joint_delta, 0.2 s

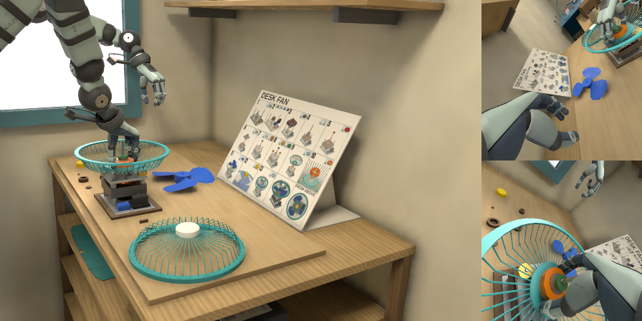R joints 143 10 23 130 7 17 -25, 439 -78 120, 0 0 -100, 85 52 -1, 57, tips 12 4 104, 20 73 105, 6 74 105, -8 34 48. L joints 127 16 0 63 -38 -45 -43, 621 204 212, 0 0 -100, -49 87 0, 29, tips 12 -18 105, 20 -60 105, 5 -60 106, -8 -34 56. Torso joints 702. Base. Camera 119 -1154 469, 50 81 -30, 86 -52 4

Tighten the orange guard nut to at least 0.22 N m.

R473562446435359336182501t499499500i500500500m500501500r500501500 L500500500499500500500499t500500500i500500500m500500500r500500499 B500500500
